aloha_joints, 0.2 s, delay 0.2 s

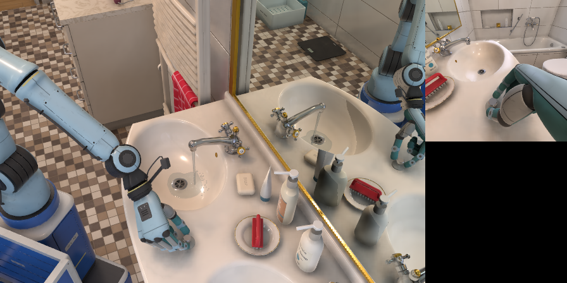R joints 90 -3 20 112 104 -20 -37, 201 -644 888, 25 -52 -82, -90 -43 0, 13, tips 18 33 148, 18 76 149, 7 51 88, -12 48 79, -26 46 71. Camera -301 -926 1822, 66 26 -71, 38 -93 0
[1.575, -0.060, 0.352, 1.960, 1.808, -0.358, -0.640, 0.11, 0.018, 0.033, 0.148, 0.018, 0.076, 0.149, 0.007, 0.051, 0.088, -0.012, 0.048, 0.079, -0.026, 0.046, 0.071]

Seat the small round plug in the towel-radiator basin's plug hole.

[1.575, -0.061, 0.361, 1.957, 1.795, -0.357, -0.626, 0.00, 0.021, 0.067, 0.136, 0.024, 0.045, 0.136, 0.007, 0.051, 0.082, -0.012, 0.048, 0.073, -0.024, 0.048, 0.066]
